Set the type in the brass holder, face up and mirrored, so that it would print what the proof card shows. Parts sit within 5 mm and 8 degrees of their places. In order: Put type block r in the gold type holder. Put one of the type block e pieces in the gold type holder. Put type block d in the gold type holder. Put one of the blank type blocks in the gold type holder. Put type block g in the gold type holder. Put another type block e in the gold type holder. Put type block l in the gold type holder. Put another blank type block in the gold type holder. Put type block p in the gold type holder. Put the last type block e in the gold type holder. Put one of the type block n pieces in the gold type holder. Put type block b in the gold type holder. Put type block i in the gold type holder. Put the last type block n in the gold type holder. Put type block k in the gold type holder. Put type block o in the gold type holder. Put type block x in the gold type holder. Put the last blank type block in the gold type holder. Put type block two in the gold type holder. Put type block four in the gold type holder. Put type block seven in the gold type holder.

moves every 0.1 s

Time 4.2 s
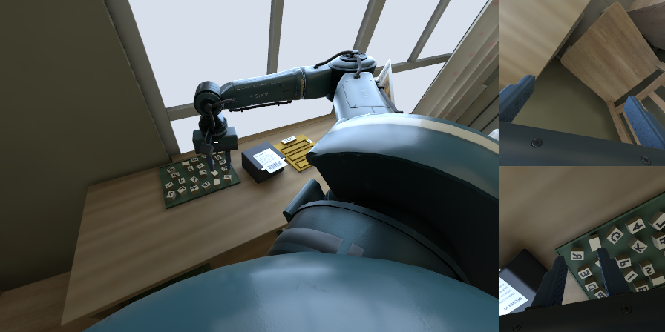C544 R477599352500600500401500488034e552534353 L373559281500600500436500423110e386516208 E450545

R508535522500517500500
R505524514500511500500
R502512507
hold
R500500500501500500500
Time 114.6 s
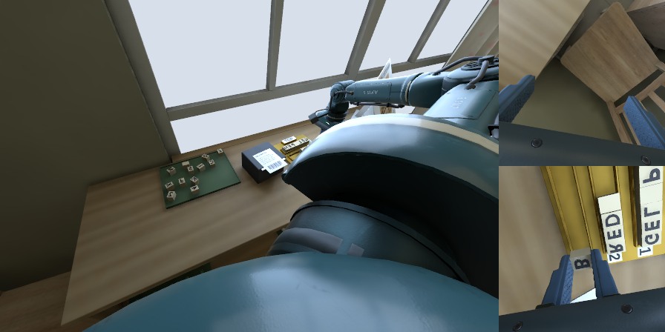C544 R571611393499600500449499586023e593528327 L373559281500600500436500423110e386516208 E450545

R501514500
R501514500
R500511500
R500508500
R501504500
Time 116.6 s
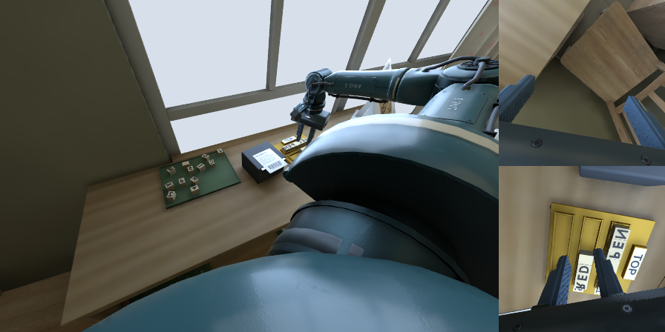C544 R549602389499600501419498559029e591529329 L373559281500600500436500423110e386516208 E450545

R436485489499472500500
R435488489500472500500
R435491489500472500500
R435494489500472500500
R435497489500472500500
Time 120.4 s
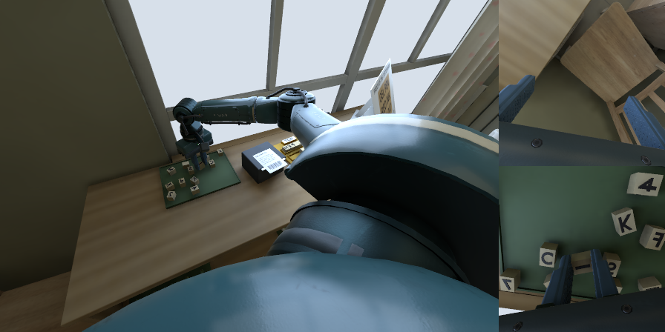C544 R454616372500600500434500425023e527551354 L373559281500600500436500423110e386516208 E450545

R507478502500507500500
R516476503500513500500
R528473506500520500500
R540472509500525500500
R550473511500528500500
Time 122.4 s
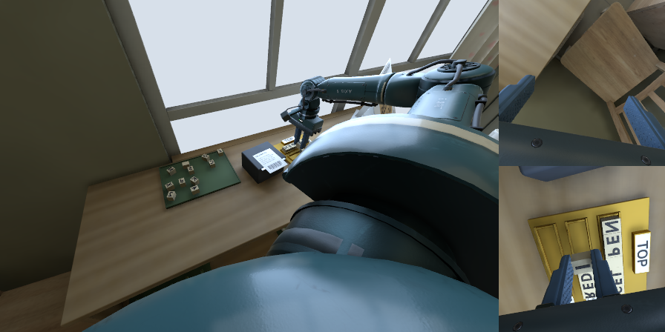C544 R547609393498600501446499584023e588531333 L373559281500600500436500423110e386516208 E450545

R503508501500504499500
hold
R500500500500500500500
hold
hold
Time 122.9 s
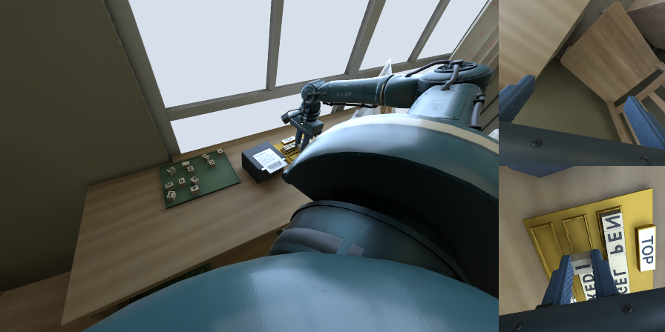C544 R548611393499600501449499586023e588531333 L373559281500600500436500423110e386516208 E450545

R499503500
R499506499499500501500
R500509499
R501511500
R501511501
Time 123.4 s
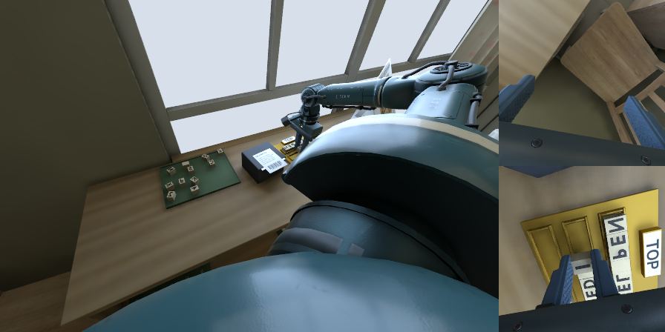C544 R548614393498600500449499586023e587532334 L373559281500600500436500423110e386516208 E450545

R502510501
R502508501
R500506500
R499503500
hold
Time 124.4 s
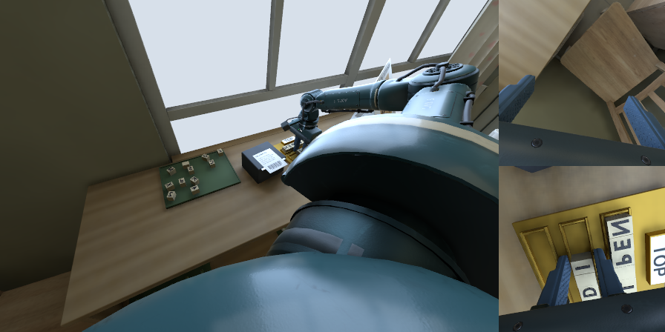C544 R549618393498600500448499586030e586533335 L373559281500600500436500423110e386516208 E450545

R500498500
R500493500
R499486500
R494478499500495500500
R486472498500488500500
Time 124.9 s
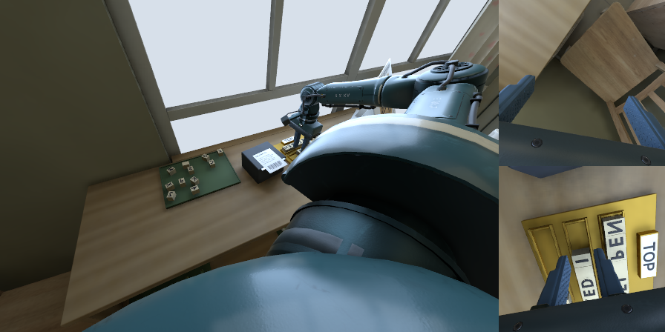C544 R547611393498600500444499583030e587532334 L373559281500600500436500423110e386516208 E450545

R472467495500481500500
R459466492500477500500
R447470489500474500500
R439476488500473500500
R435484487500472500500
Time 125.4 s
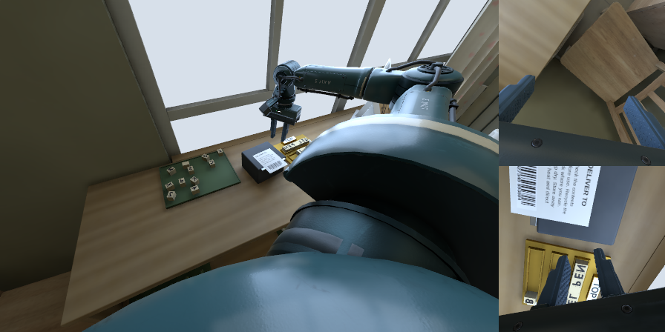C544 R524596388498600500416498554030e582534339 L373559281500600500436500423110e386516208 E450545

R433491487500471499500
R432497486500471500500
R432502486500472500500e453511524
R432508487500472500500e449509521
R432511487500472500500
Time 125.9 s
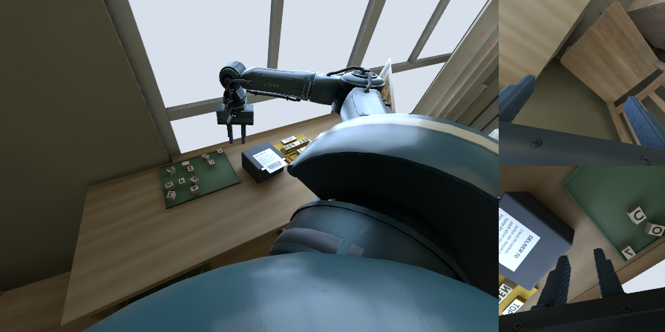C544 R485596380499600500400499499030e558541351 L373559281500600500436500423110e386516208 E450545

R434516486500472500500
R434518486500471501500
R435520487500471501500
R436522487500472500500
R439522488501474500500
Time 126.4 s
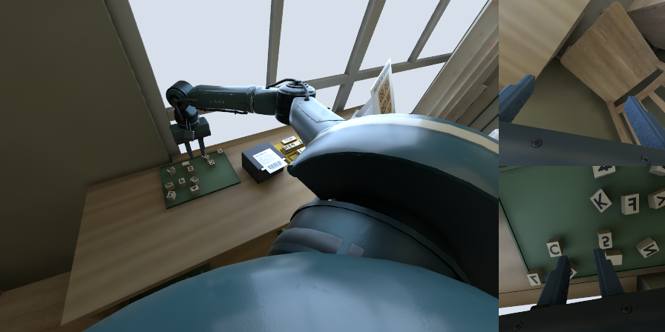C544 R453605373500600499412500453030e526548354 L373559281500600500436500423110e386516208 E450545

R444520489501476501500
R453516491500479501500
R462512493500483501500
R473508495501488501500
R483505497501493501500
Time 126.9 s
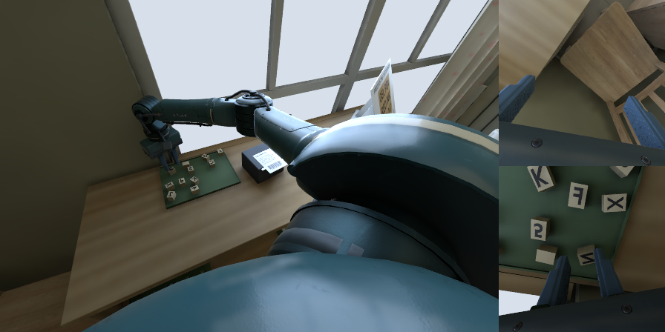C544 R429613368500600500435500424030e502551347 L373559281500600500436500423110e386516208 E450545

R492502499500497500500
R497500500500499500500
hold
hold
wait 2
R501504500
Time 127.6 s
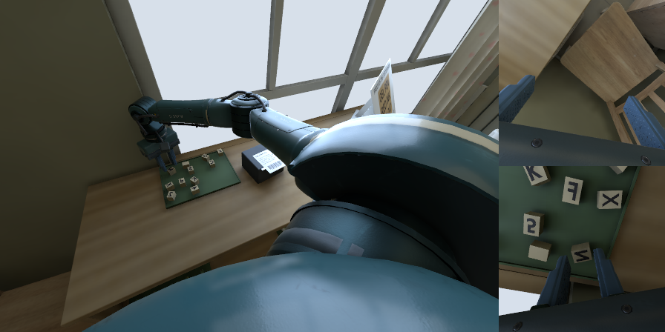C544 R428613368500600500436500423030e500551346 L373559281500600500436500423110e386516208 E450545

R501508500500499501500
R501511500
R501512500
R500510500
R500506500
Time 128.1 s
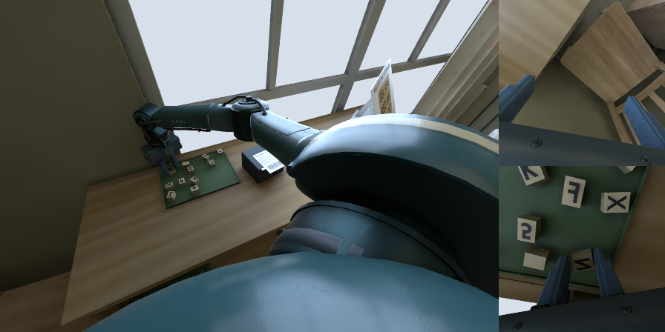C544 R428618368499600500437499423030e500553346 L373559281500600500436500423110e386516208 E450545

hold
hold
R500500500500500500470
hold
hold
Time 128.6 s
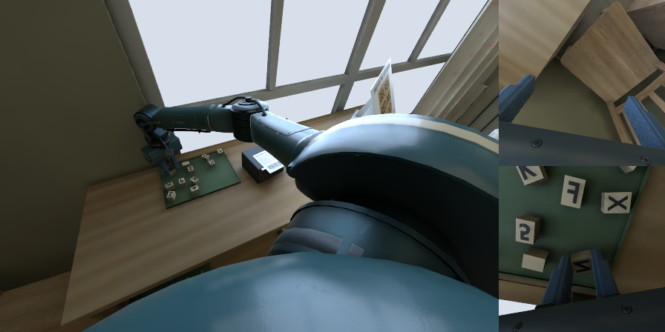C544 R428619368499600500437499422023e500553346 L373559281500600500436500423110e386516208 E450545

hold
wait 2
R499495500
R500490500
R500484500
R502481500500501500500
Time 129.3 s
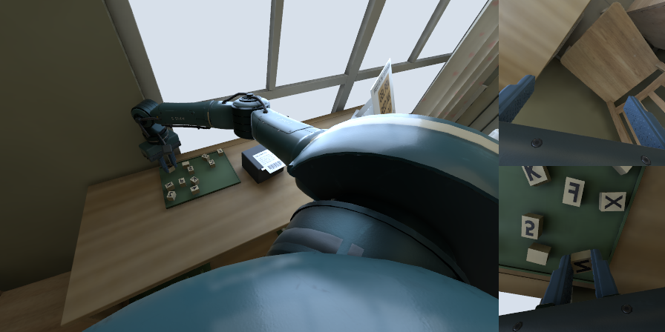C544 R428615368499600500437499422023e500552346 L373559281500600500436500423110e386516208 E450545

R509478502500506500500
R520477504500512499500
R534476507499518500500
R547477509499523500500
R557478511499526500500
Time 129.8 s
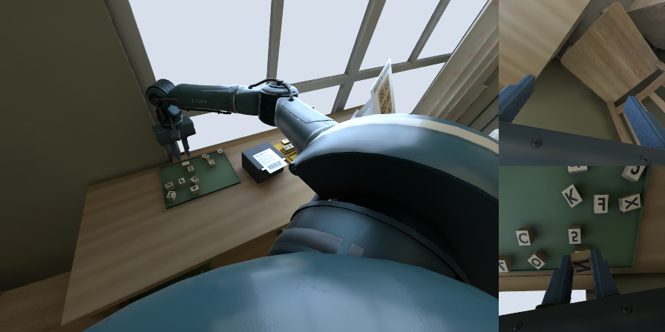C544 R445602371498600500417499445023e516547353 L373559281500600500436500423110e386516208 E450545

R563479512499528499500
R566482512499529499500
R566485512500529499500
R567487512500529499500
R567489513499529500500
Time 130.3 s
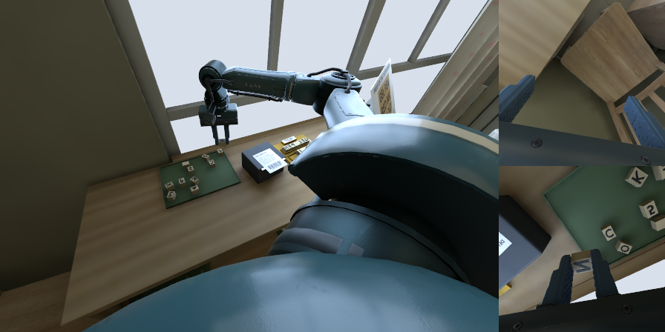C544 R476593377499600501401499489023e548542354 L373559281500600500436500423110e386516208 E450545

R568492513499529500500
R567494513499529499500
R567497512499529499500
R567501513500528500500
R567507513500528500500
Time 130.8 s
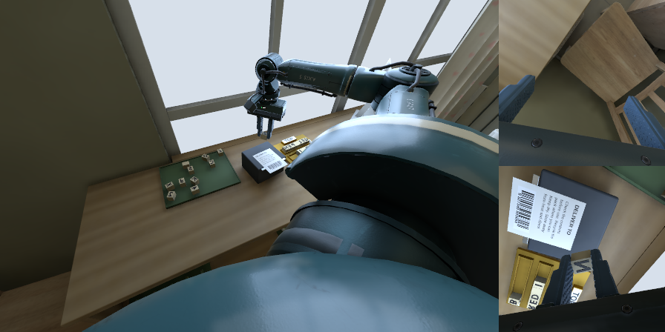C544 R515591385498600500411498546023e576536343 L373559281500600500436500423110e386516208 E450545

R565513512500528499500
R558522510500527499500
R550529509500525500500
R537531507500521500500
R525529505501517500500e505501496
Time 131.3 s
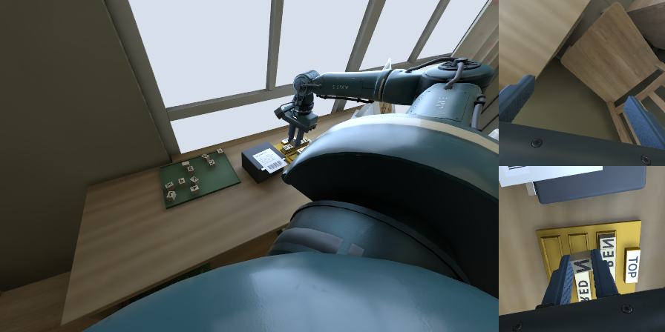C544 R541605390499600500441499580023e587531333 L373559281500600500436500423110e386516208 E450545

R514524503501512500500
R507516502500507500500
R503509500500503500500
R500503500500501500500
R500500500
hold
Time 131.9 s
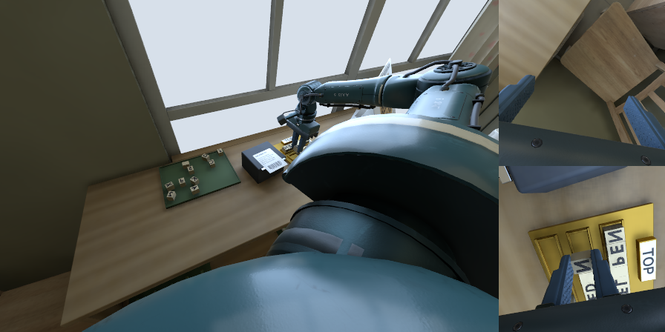C544 R544611391499600500449499586023e588532333 L373559281500600500436500423110e386516208 E450545

hold
R499503500
R499506500500501499500
R500509500
R501511500
R502511501
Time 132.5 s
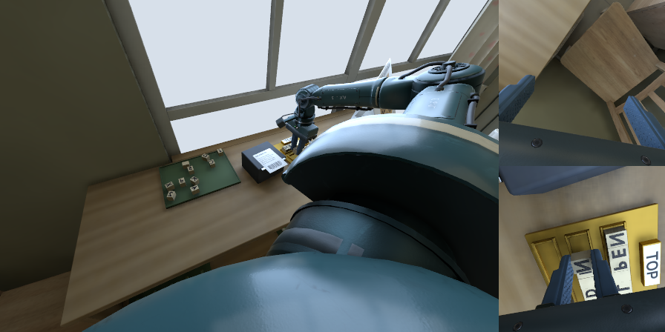C544 R544614391500600500449500586023e587532334 L373559281500600500436500423110e386516208 E450545

R502510501
R501508500
R500506500
hold
hold
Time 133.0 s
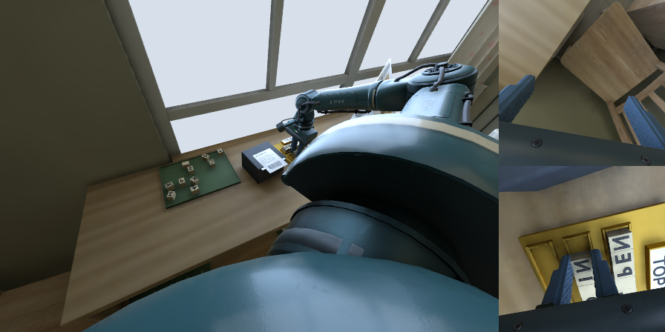C544 R545618391500600500449499586023e586533335 L373559281500600500436500423110e386516208 E450545

R500501500500500500510
R500501500500500500506
R500500500
hold
R500498500
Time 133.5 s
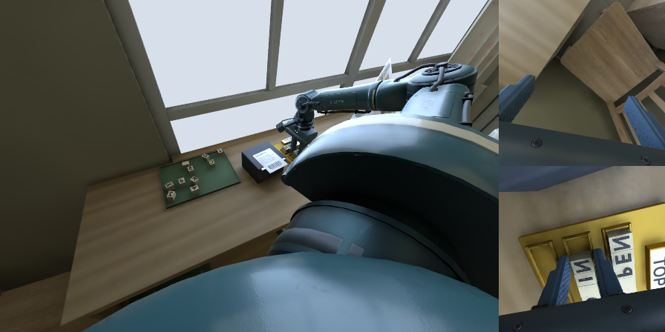C544 R545618391500600500449499586029e586533335 L373559281500600500436500423110e386516208 E450545

R500493500
R500486500
R497478499500498500500
R491471497500496500500
R480465493500495500500
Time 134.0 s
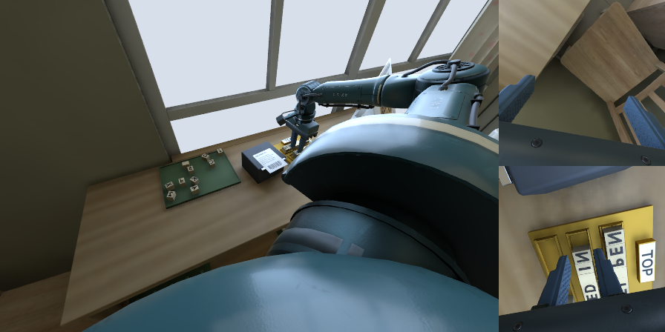C544 R543609390499600501447499585029e587531333 L373559281500600500436500423110e386516208 E450545

R468463489500494500500
R454467484500494500500
R445475480500493500500
R440485479500493500500
R439493478500493500500
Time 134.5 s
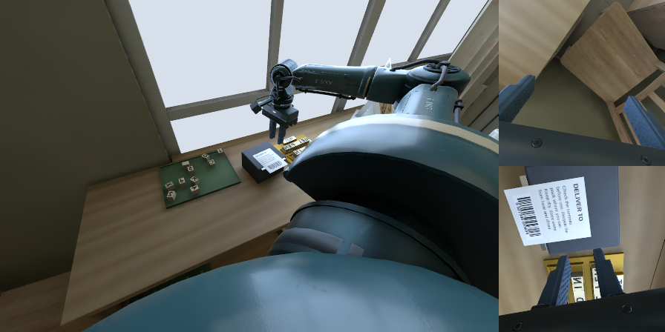C544 R519594381499600501437499578029e581534339 L373559281500600500436500423110e386516208 E450545

R437501477499492500500
R437507478499492500500e460512525
R438512478500493501500
R439515478500493501500
R441521478500492500500
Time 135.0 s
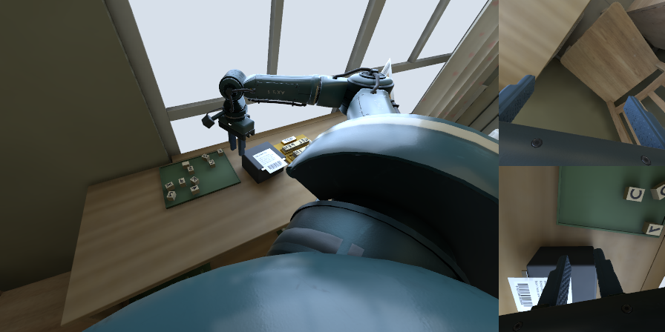C544 R486598369499600500427499568029e559541351 L373559281500600500436500423110e386516208 E450545

R442523479500492500500
R445523480500493501500
R450522482500494501500
R459520485500495500500
R467517488500495500500
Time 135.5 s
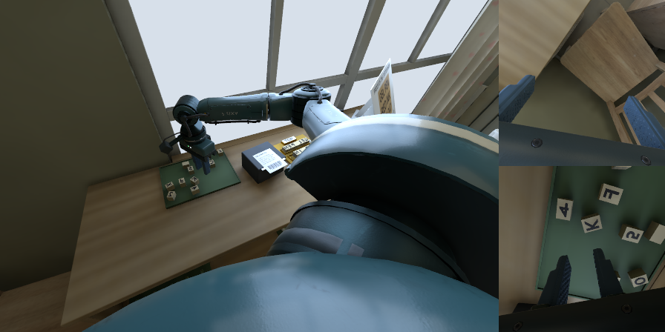C544 R458610359500600500419500559029e533550354 L373559281500600500436500423110e386516208 E450545

R476512491
R484507494500498501500
R493503498
R498501500
R500500500
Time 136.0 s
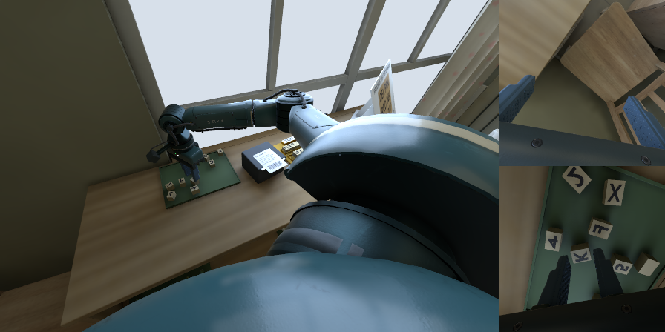C544 R450613356499600500417500556029e526552353 L373559281500600500436500423110e386516208 E450545

hold
hold
R500503500
R500507500
R501511499
R500512499
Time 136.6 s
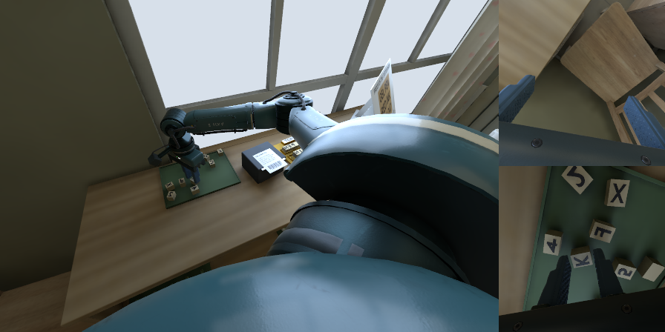C544 R451617356499600500417500556029e526553353 L373559281500600500436500423110e386516208 E450545

R500510500
R500506500
hold
hold
R500500500501500500471
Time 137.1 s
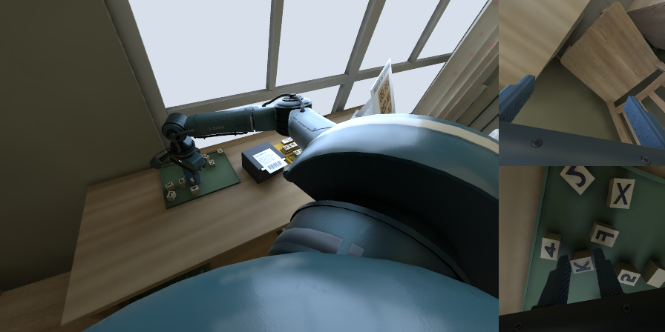C544 R451619356499600500417499556029e526555353 L373559281500600500436500423110e386516208 E450545

hold
hold
hold
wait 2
R500495500
R500490500
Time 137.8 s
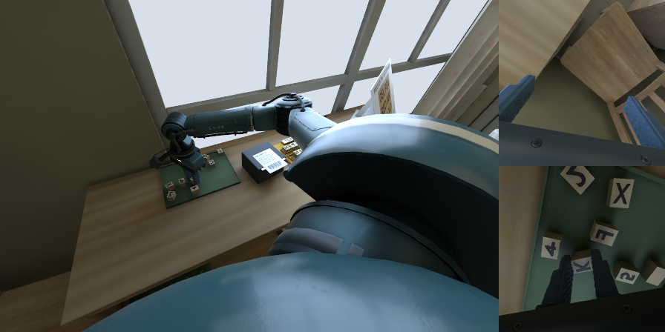C544 R451618356499600501417499556023e526554353 L373559281500600500436500423110e386516208 E450545

R500484500
R501481501e502488503
R507477503500501500500
R516475506499503500500
R529473511499505500500
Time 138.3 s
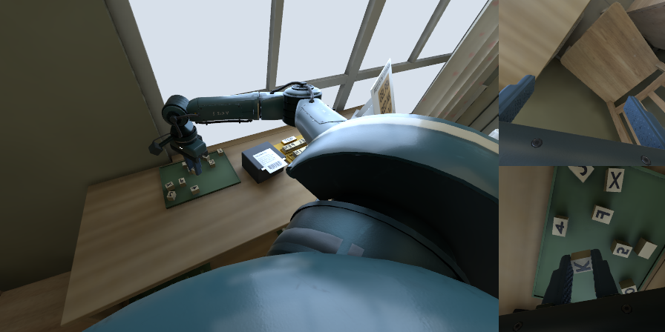C544 R455606358499600500419499558023e530549354 L373559281500600500436500423110e386516208 E450545

R541472515500506500500
R551472518500507500500
R556474520500507500500
R559478521500507499500
R561482521500507499500
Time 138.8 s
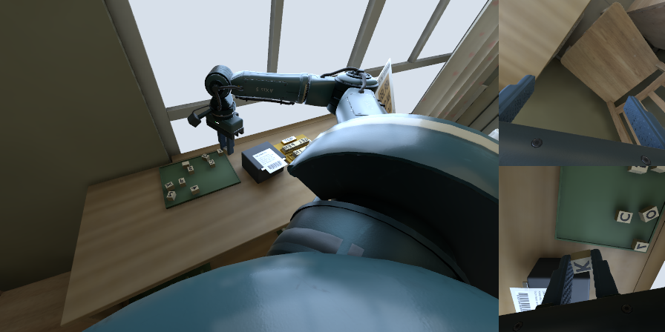C544 R484592368498600501427498568023e555541352 L373559281500600500436500423110e386516208 E450545

R562486521499508499500
R562490521499508500500
R562494522500507500500
R563499522500507499500
R562506522500508499500
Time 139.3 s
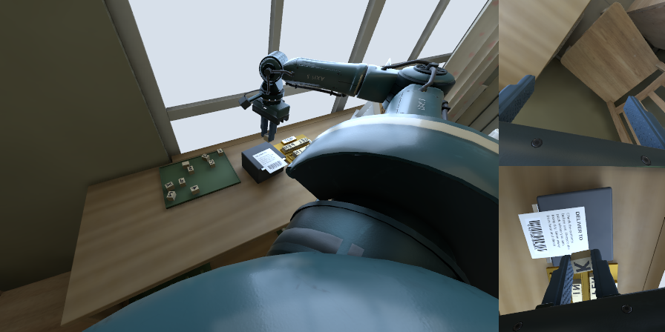C544 R517589380499600500437499578023e580534340 L373559281500600500436500423110e386516208 E450545

R560514521500507500500
R552525519500507500500
R542533515500506500500
R528536509501505500500
R516533505501504500500
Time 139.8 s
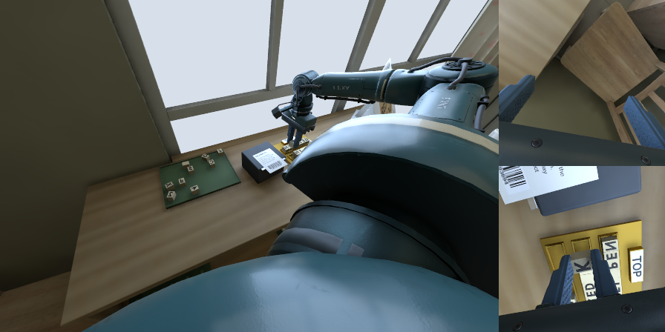C544 R539604388498600501446498584023e588531332 L373559281500600500436500423110e386516208 E450545

R508525502500503499500
R503517501500502500500
R500509500
R499503500500501500500
hold
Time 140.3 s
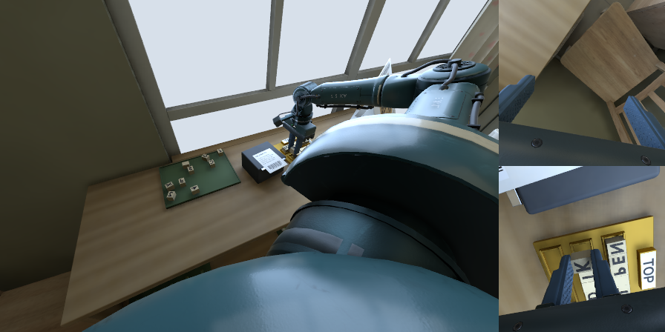C544 R541611388499600501449499586023e587531334 L373559281500600500436500423110e386516208 E450545

hold
R500503500
R500506500
R500510500
R501511501
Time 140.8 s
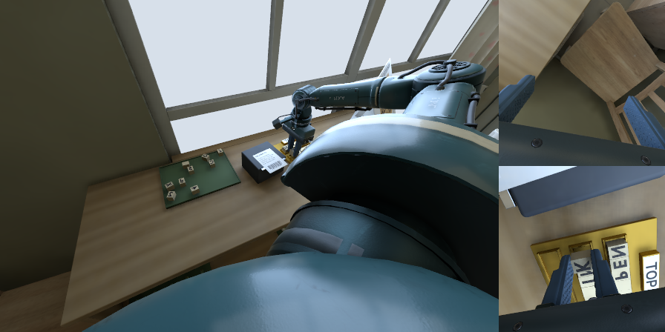C544 R541614389499600501449499586023e587532334 L373559281500600500436500423110e386516208 E450545

R502511501
R502510500
R501508500
R500505500
R500503500
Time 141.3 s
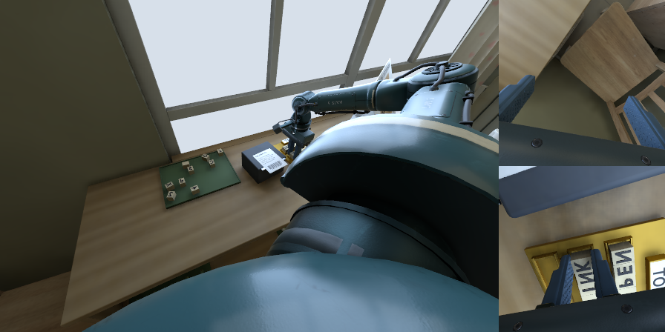C544 R541618389499600501449499586023e586532335 L373559281500600500436500423110e386516208 E450545

hold
hold
R500501500500500500510
R500501500500500500507
hold
hold
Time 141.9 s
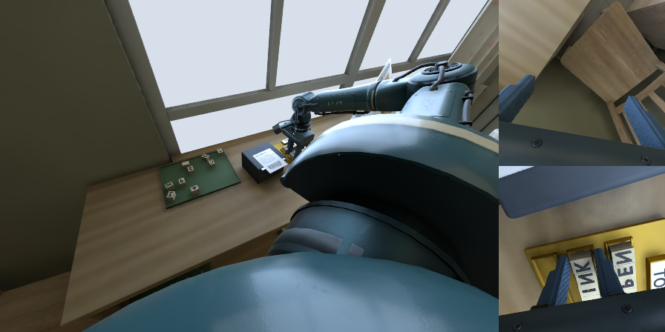C544 R541618389499600501449499586030e585532335 L373559281500600500436500423110e386516208 E450545

R500496500
R500489500
R499480501500499500500
R496473500500496500500e505499496
R488466500500494500500e504502497
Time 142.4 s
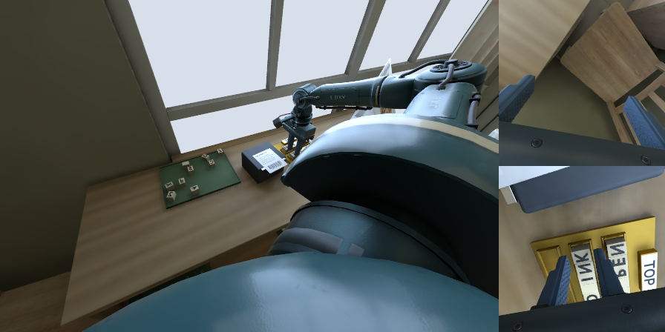C544 R541611389499600501447499585030e587531334 L373559281500600500436500423110e386516208 E450545

R476459500500492500500
R459462499500490499500
R445471499500489499500
R436483499500489500500
R432493498500489500500
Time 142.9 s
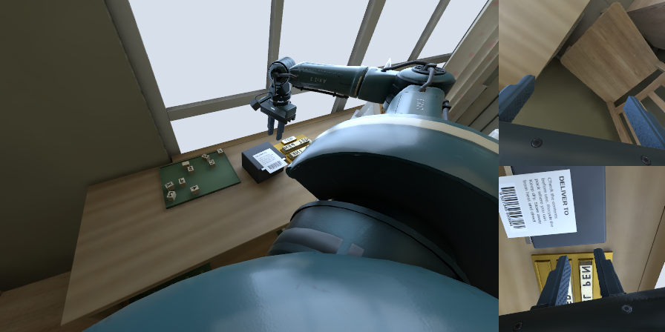C544 R518594388499600501432499574030e578535342 L373559281500600500436500423110e386516208 E450545

R431501498500489500500
R431507498500489500500
R432512499500489500500
R433517498500489500500e443510516
R436521498500489501500
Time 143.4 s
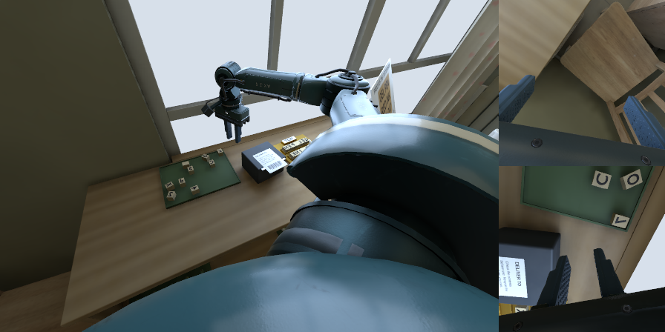C544 R481598387500600500419500558030e549543354 L373559281500600500436500423110e386516208 E450545

R442524499500490501500
R452526499500491500500
R463525499501493500500
R474522499501494501500
R484518500501496501500
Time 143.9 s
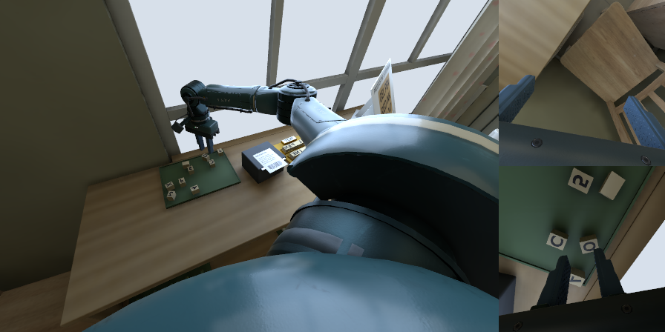C544 R457610386500600500411500545030e526548354 L373559281500600500436500423110e386516208 E450545

R492511501
R497505500500499500500
R500501500
hold
hold
hold
